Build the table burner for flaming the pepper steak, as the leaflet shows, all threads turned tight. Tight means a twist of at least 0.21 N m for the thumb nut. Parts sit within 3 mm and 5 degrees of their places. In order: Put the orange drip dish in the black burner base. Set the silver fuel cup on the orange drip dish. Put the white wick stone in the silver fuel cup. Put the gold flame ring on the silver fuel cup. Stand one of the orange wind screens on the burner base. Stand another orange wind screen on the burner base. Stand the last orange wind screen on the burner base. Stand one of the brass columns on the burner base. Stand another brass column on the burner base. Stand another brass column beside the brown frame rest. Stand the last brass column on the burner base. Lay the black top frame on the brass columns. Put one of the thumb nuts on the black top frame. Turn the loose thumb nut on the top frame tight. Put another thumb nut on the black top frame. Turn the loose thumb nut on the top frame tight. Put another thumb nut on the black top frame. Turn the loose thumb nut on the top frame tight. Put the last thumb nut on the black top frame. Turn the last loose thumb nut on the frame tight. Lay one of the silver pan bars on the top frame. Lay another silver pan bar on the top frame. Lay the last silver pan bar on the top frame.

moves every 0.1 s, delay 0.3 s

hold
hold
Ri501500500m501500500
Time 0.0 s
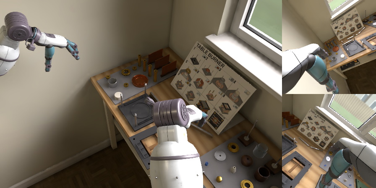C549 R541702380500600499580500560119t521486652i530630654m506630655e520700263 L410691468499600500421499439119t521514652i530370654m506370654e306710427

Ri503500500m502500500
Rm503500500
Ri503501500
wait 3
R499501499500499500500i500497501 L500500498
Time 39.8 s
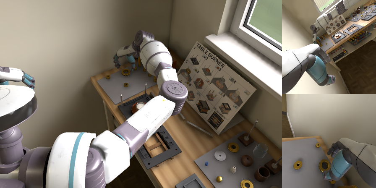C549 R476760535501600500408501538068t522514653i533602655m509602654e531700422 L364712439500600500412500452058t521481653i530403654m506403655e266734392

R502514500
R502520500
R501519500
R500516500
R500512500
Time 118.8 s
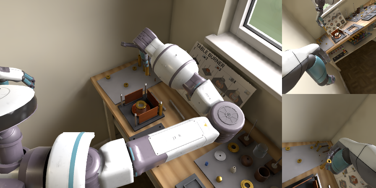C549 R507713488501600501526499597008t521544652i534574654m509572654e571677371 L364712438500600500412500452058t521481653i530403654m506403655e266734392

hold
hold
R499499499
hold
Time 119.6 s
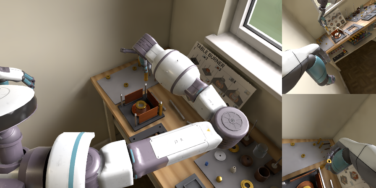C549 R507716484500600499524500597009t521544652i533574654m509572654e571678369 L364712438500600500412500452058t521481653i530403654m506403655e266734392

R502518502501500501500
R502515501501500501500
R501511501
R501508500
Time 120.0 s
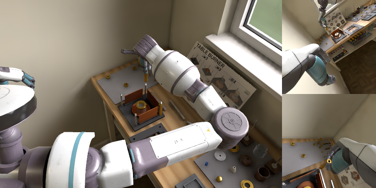C549 R507720485499600500524500597009t521544652i533574654m509572654e572680368 L364712439500600500412500452058t521481653i530403654m506403655e266734392

hold
Rt502515495i499491497
hold
hold
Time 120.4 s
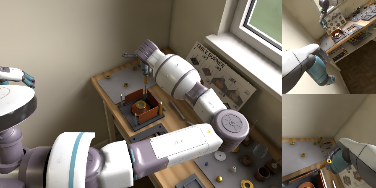C549 R507723485498600501524500597009t521544652i533574654m509572654e572680367 L364712438500600500412500452058t521481653i530403654m506403655e266734392

R500501500
R499498500
R499498500
hold
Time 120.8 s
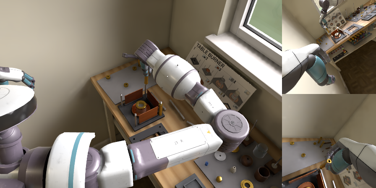C549 R507723485498600501524500597008t521544652i534574654m509572654e572680367 L364712438500600500412500452058t521481653i530403654m506403655e266734392

R500499500
hold
hold
hold
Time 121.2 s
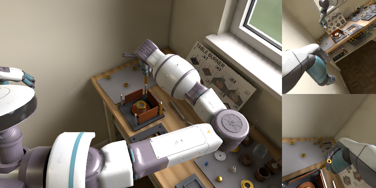C549 R507723485498600501524500597008t521544652i534574654m509572654e572680367 L364712439500600500412500452058t521481653i530403654m506403655e266734392

R501503499
R501505499
hold
hold
hold
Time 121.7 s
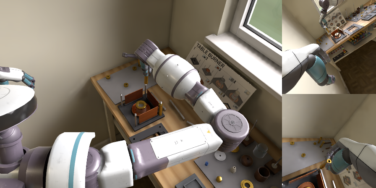C549 R507723485498600501524500597008t521544652i534574654m509572654e572680367 L364712439500600500412500452058t521481653i530403654m506403655e266734392

R500500500
R500498500
R500497500
hold
hold
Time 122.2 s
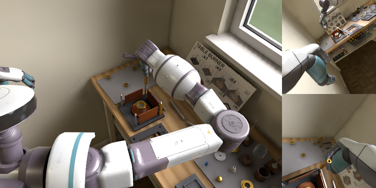C549 R507723485498600501524500597008t521544652i534574654m509572654e572680367 L364712439500600500412500452058t521481653i530403654m506403655e266734392

hold
R499502501
R499504502
R500505501
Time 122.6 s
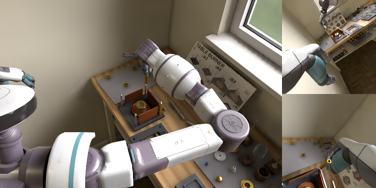C549 R507723485498600501524500597008t521544652i534574654m509572654e572680367 L364712439500600500412500452058t521481653i530403654m506403655e266734392

hold
R500504500t503515496i497490497
R500504500
hold
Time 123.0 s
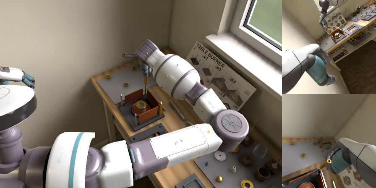C549 R507723485498600501524500597008t521544652i534574654m509572654e572681367 L364712438500600500412500452058t521481653i530403654m506403655e266734392

hold
R500501500t503513496i499491497m500494498
R500498500
hold
Rt502512496m500495498
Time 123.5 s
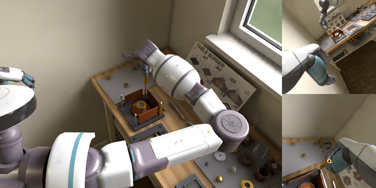C549 R507723485498600501524500597009t521544653i533574654m509572654e572681367 L364712438500600500412500452058t521481653i530403654m506403655e266734392

R500499500t502511496i498492497m500496498
hold
Rt502510497
Rt502512496
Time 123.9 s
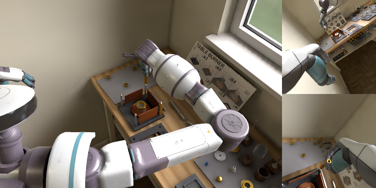C549 R507723485498600501524500597009t522544653i534574654m509572654e572681368 L364712439500600500412500452058t521481653i530403654m506403655e266734392

Rt502514496i498491497m499495498
R500501500t502515496
R499503499499500500500
R499504499
hold
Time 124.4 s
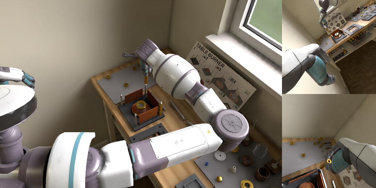C549 R507723485498600501524500597009t521544652i534574654m509572654e572681368 L364712439500600500412500452058t521481653i530403654m506403655e266734392

Rt502512496
R500503500
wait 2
R500500500e501496499
R500497500
hold
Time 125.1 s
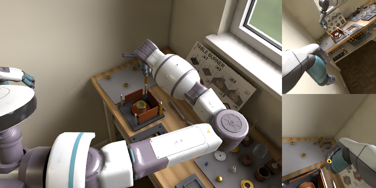C549 R507723485498600500524500597009t521544652i533574654m509572654e572681368 L364712438500600500412500452058t521481653i530403654m506403655e266734392

hold
hold
R502501500
R503502500
